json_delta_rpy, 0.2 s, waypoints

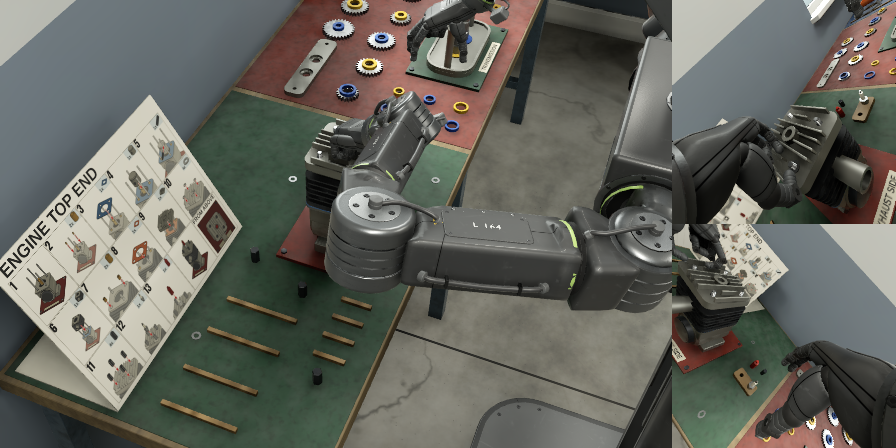R 455 -290 1065, -1 0 -100, 97 26 -1, 74, tips 12 -4 105, 20 83 105, 5 83 106, -8 34 55, -18 33 50. L 502 -15 1023, 11 -4 -99, -89 44 -12, 15, tips 14 -20 90, 14 -59 91, 5 -37 57, -9 -35 50, -18 -35 45. Base. Camera 150 930 1954, 26 -63 -73, -92 -38 1

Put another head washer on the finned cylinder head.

{"right": {"position": {"x": -0.2, "y": -0.1, "z": 0.0}, "thumb": {"thumb_x": -0.2, "thumb_y": 0.1, "thumb_z": 0.0}, "index": {"index_x": -0.1, "index_y": -0.5, "index_z": 0.0}, "middle": {"middle_x": -0.8, "middle_y": 0.2, "middle_z": 0.0}, "ring": {"ring_x": 0.0, "ring_y": 0.0, "ring_z": 0.1}, "little": {"little_x": 0.5, "little_y": -0.4, "little_z": -0.4}}, "left": {"position": {"x": 15.3, "y": 24.2, "z": 17.4}, "rotation": {"roll": -0.1, "pitch": 0.5, "yaw": -0.5}, "grip": 0.20, "thumb": {"thumb_x": -0.3, "thumb_y": 0.9, "thumb_z": 0.0}, "index": {"index_x": -0.5, "index_y": -0.1, "index_z": -0.1}, "middle": {"middle_x": 0.0, "middle_y": 0.0, "middle_z": 5.0}, "ring": {"ring_x": 0.0, "ring_y": 0.9, "ring_z": 3.9}, "little": {"little_x": 0.0, "little_y": 1.0, "little_z": 3.0}}, "base": {"forward": 0.2, "left": 0.0, "turn_left": 0.0}}
